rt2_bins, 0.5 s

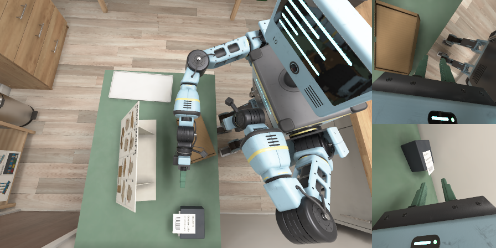R 572 251 1008, 28 90 -34, 9 33 94, 36. L 301 44 1036, 0 -26 -97, -99 -11 3, 30. Base. Camera 586 209 1770, -12 -26 -96, -97 25 5

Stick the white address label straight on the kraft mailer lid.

0 128 128 128 128 128 128 171 128 128 128 128 128 128 186 137 161 125
